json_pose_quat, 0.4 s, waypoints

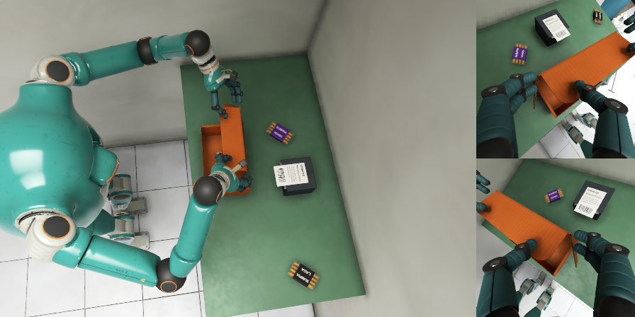R 556 -94 1060, 42 45 -79, 53 -82 -19, 58, tips 0 -38 146, 12 37 147, -12 37 146. L 569 120 1059, 36 -48 -80, -63 -76 18, 58, tips 0 38 146, 12 -37 146, -12 -37 147. Base. Camera 450 -438 2116, 10 33 -94, 99 -16 5
{"right": {"position": [0.556, -0.094, 1.060], "rotation": [0.175, -0.915, -0.239, -0.274], "gripper": 0.058, "thumb": [0.000, -0.038, 0.146], "index": [0.012, 0.037, 0.147], "middle": [-0.012, 0.037, 0.146]}, "left": {"position": [0.569, 0.120, 1.059], "rotation": [0.184, 0.901, -0.295, 0.259], "gripper": 0.058, "thumb": [0.000, 0.038, 0.146], "index": [0.012, -0.037, 0.146], "middle": [-0.012, -0.037, 0.147]}, "base": [0.000, 0.000, 0.000]}

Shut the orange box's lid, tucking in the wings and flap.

{"right": {"position": [0.563, -0.097, 1.044], "rotation": [0.256, -0.888, -0.278, -0.263], "thumb": [0.000, -0.039, 0.145], "middle": [-0.012, 0.036, 0.147]}, "left": {"position": [0.580, 0.121, 1.048], "rotation": [0.268, 0.869, -0.338, 0.243], "index": [0.012, -0.037, 0.147]}}
